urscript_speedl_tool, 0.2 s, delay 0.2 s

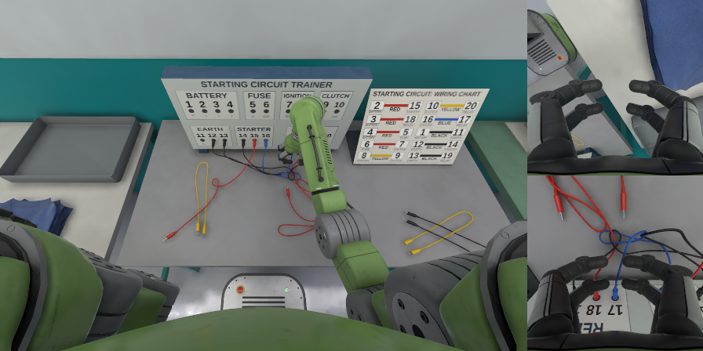R 115 655 448, 0 99 11, -100 0 -2, 17, tips 18 -16 131, 18 17 130, -18 17 131, -18 -16 131. L -641 616 152, 4 100 7, -89 1 45, 33, tips 19 25 131, 18 -24 131, -18 -24 131, -18 24 131. Base. Head 0 60. Camera 1592, 0 87 50, 100 0 0

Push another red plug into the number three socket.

speedl(in_tool([0.155, 0.045, 0.148, -0.01, 0.04, -0.16]), a=5) # right
rq_move(197) # right
set_thumb([-0.001, -0.046, -0.003]) # right
set_index([0.000, 0.040, -0.002]) # right
set_middle([0.000, 0.041, 0.001]) # right
set_ring([0.000, -0.041, 0.000]) # right
speedl(in_tool([0.000, 0.000, 0.000, 0.00, 0.00, 0.00]), a=5) # left
rq_move(189) # left
set_thumb([0.000, 0.000, 0.000]) # left
set_index([0.000, 0.000, 0.000]) # left
set_middle([0.000, 0.000, 0.000]) # left
set_ring([0.000, 0.000, 0.000]) # left
set_base([0.000, 0.000, 0.00])
set_head([0.00, 0.00])
